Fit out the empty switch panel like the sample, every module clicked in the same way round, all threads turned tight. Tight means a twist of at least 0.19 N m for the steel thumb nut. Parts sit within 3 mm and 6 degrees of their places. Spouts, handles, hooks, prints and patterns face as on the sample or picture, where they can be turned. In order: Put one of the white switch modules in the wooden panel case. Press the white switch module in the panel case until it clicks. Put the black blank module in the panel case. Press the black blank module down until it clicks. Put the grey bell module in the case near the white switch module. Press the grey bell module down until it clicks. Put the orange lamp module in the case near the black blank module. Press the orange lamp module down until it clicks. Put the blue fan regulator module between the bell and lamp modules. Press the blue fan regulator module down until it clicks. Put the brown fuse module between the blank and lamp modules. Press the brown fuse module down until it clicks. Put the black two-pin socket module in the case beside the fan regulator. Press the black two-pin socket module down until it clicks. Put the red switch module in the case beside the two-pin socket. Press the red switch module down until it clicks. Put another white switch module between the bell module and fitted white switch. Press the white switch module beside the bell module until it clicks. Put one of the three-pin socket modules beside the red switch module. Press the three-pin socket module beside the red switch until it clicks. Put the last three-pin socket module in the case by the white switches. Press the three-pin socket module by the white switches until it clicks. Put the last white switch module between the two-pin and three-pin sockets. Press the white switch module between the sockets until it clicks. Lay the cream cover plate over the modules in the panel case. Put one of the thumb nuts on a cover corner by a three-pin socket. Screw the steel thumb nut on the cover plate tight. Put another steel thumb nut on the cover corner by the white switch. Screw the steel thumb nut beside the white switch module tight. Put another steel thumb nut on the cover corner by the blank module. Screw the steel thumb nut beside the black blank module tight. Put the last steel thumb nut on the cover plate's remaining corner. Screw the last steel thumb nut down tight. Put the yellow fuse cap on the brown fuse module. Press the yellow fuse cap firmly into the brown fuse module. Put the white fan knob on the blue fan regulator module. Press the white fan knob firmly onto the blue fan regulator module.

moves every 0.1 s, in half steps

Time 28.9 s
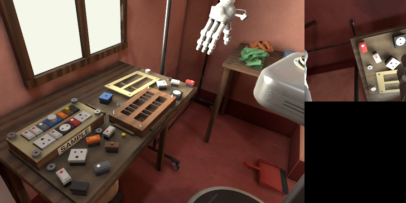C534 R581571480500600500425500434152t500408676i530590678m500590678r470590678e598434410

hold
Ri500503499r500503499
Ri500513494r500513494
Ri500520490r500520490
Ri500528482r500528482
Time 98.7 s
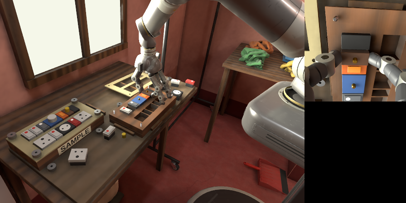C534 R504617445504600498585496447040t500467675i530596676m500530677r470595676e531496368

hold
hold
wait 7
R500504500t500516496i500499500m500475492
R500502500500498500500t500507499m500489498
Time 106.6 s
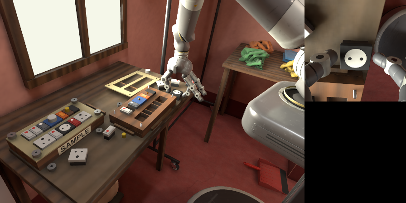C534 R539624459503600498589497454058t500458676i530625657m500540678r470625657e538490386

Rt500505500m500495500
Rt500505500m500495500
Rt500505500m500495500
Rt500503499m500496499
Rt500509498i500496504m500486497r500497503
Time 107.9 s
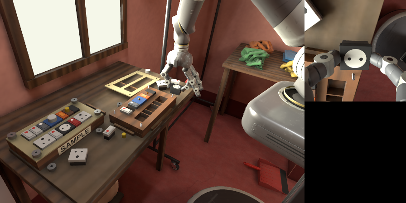C534 R538615457503600499592497461044t500465675i530609669m500532678r470609669e542482380

R452442441503434497500i500492505r500492505
R444466430504420499500i500493504r500493504
R437486422504412499500r500496502
R436498421504408502500
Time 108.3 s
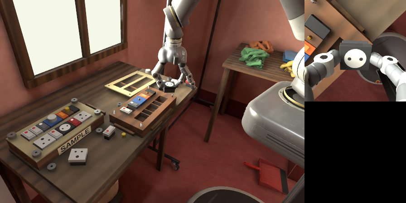C534 R525605441503600505597496522044t500465675i530599675m500532678r470600675e551472368

R437504422504410502500i500498501r500498500
R445512429503420503500
R451518439503430503500r500497501
R465518456501448504500i500499500r500497501
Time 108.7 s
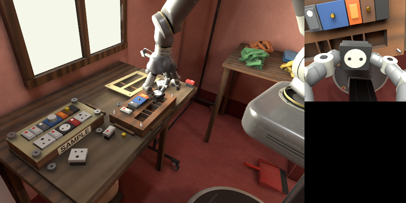C534 R513607426497600508566496575044t500465675i530598675m500532678r470597675e556468365

R479514471500468503500
R490508485498486501500
R497504497498496501500i500497501
hold
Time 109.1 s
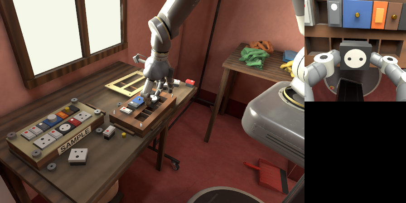C534 R509610421495600507553497585044t500465675i530597676m500532678r470595676e556467366

R501500502
hold
hold
hold
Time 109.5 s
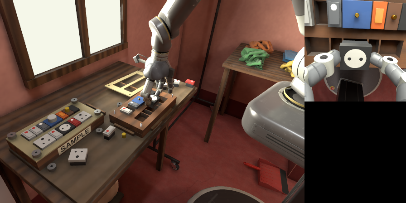C534 R510610422494600507553497585044t500465675i530594676m500532678r470595676e557467367

R503506500
R503514500502500499500
R501520502
R500518500
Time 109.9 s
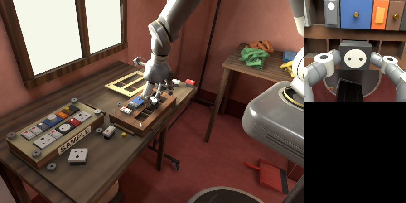C534 R510612422495600508553496584044t500465675i530594676m500532678r470595676e555469367

R502512499
R502508499
R504506499
R504504499
